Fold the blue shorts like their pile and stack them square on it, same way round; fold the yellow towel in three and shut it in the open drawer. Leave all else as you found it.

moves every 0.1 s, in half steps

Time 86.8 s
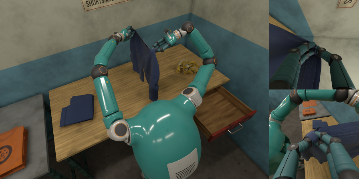C547 R520639460415547477474500596000t500498643i512507648m488499645e615671462 L486639531553518583513402513000t500508646i512496648m488496647e439636410

hold
hold
hold
hold
hold
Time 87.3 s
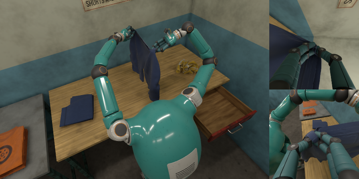C547 R520639460415547477474500596000t500498643i512507648m488499645e615671462 L486639531553518583513402513000t500508646i512496648m488496647e439636410

hold
hold
hold
hold
hold
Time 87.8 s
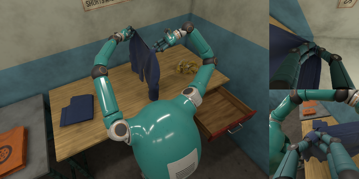C547 R520639460415547477474500596000t500498643i512507648m488499645e615671462 L486639531553518583513402513000t500508646i512496648m488496647e439636410

hold
hold
hold
hold
hold
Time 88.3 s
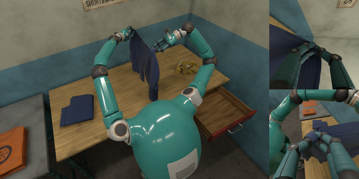C547 R520639460415547477474500596000t500498643i512507648m488499645e615671462 L486639531553518583513402513000t500508646i512496648m488496647e439636410

hold
hold
hold
hold
R510508502 L508510506
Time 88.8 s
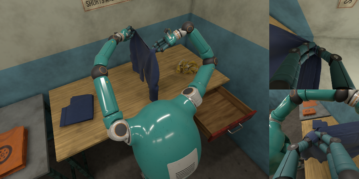C547 R520639460415547477474500596000t500498643i512507648m488499645e615671462 L486639531553518583513402513000t500508646i512496648m488496647e439636410

R521518509499500498500 L518520511
R530526513 L524528516
R533528514 L527528519500498497500e524514516
R534530515 L530532519e527516519
R534530515 L529530518e521520518
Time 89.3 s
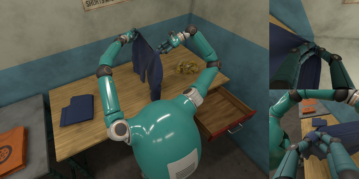C547 R528646464415547477474500597000t500498643i512507648m488499645e621675457 L493646535553517583512402513000t500508646i512496648m488496647e444640414

R529530515i500479489 L524532516
R522526510 L517526514
R502524499500498497500 L498522504500500500500
R481526487 L479528491497500503500
R469528482500498497500 L464530486498500504500
